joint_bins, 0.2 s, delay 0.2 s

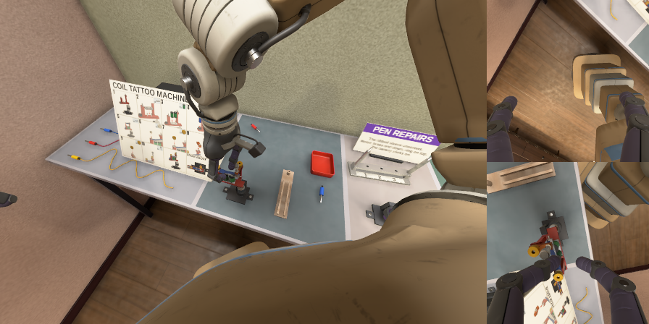R joints 131 4 -111 112 -58 31 75, 309 -75 1018, 0 0 -100, -57 83 0, 19, tips 0 -17 145, 0 18 146. L joints 163 38 -124 118 -82 54 -113, 284 299 1165, 0 0 -100, 0 -100 0, 126, tips 0 75 146, 0 -74 147. Torso joints 497. Base. Camera 89 -27 1357, 55 -23 -81, -38 -92 0

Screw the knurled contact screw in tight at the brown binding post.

136 131 117 133 140 129 58 43 128 127 129 128 128 128 128 128 128 128 128 128 128 255 128 128 128 128 128 128 128 128 128 128
